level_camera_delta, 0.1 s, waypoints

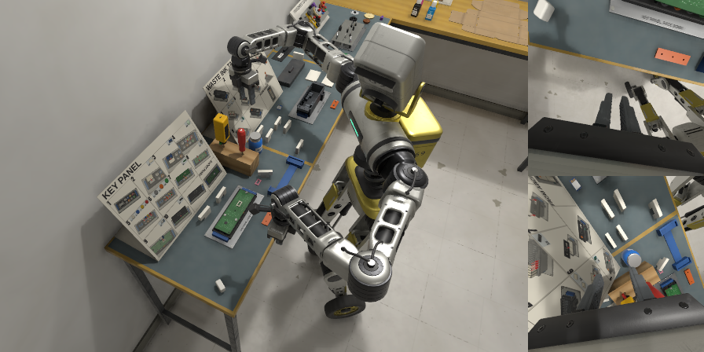R -46 891 1077, 12 99 -5, 68 -12 -72, 46. L 71 988 540, 1 100 0, 44 0 90, 15. Base. Camera 1960, 1 78 62, 100 -2 0

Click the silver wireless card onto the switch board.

R504512517498479503500 L499501500500499501500 B499500500
